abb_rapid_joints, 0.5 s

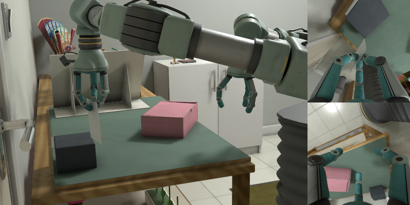R joints 88 19 -74 109 -132 123 123, 443 -18 142, 5 10 -99, -22 97 9, 87, tips 0 -52 147, 45 25 146, -45 26 147. L joints 114 47 -110 63 -116 118 -66, 571 435 205, 0 4 -100, 77 -64 -2, 0, tips 0 9 147, 7 -4 146, -5 -1 143. Torso joints 241. Base. Camera -301 953 439, 75 -62 -23, -65 -76 -4
T_ROB_R: MoveAbsJ [88.3,19.4,-73.9,108.6,-132.4,123.2,123.4], vmax, fine, tool0;
T_ROB_R: g_MoveTo 87.4;
T_ROB_R: Set_thumb [0.0,-51.7,146.5];
T_ROB_R: Set_index [44.7,25.4,146.3];
T_ROB_R: Set_middle [-45.0,26.0,146.7];
T_ROB_L: MoveAbsJ [114.5,46.9,-110.2,63.1,-116.4,118.0,-65.8], vmax, fine, tool0;
T_ROB_L: g_MoveTo 0.0;
T_ROB_L: Set_thumb [0.0,9.2,146.8];
T_ROB_L: Set_index [7.0,-4.4,145.8];
T_ROB_L: Set_middle [-4.9,-0.7,143.0];
Set_torso [240.9];
Set_base [0.0,0.0,0.0];

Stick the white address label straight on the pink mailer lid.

T_ROB_R: MoveAbsJ [88.3,19.3,-73.9,108.6,-132.4,123.2,123.4], vmax, fine, tool0;
T_ROB_R: g_MoveTo 87.6;
T_ROB_R: Set_thumb [0.0,-52.6,146.5];
T_ROB_R: Set_index [44.7,25.0,146.9];
T_ROB_R: Set_middle [-45.3,26.2,146.7];
T_ROB_L: MoveAbsJ [114.4,47.0,-110.2,63.0,-116.4,118.0,-65.9], vmax, fine, tool0;
T_ROB_L: Set_thumb [0.0,2.2,142.6];
T_ROB_L: Set_index [-1.8,1.4,140.1];
T_ROB_L: Set_middle [-1.5,-0.9,142.6];
Set_base [1.0,-8.8,0.7];
